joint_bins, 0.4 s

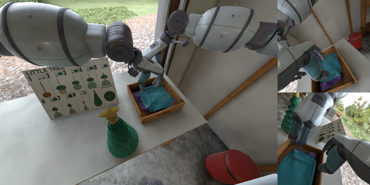R joints 121 57 -92 107 118 -62 -48, 659 -156 209, 1 1 -100, -2 100 1, 51, tips 21 22 153, 30 94 154, 6 94 155. L joints 129 31 -98 124 81 -48 22, 530 -128 216, 1 0 -100, -25 97 0, 48, tips 21 -24 153, 30 -92 155, 6 -92 154. Torso joints 419. Base. Head -10 50. Camera 218 -14 565, 63 -11 -77, -18 -98 0

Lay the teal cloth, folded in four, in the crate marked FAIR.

143 155 129 136 120 128 164 146 128 117 128 128 139 128 128 139 127 144 134 139 134 141 116 145 139 128 139 128 128 117 127 128 116 128 130 128 128 128 128 128
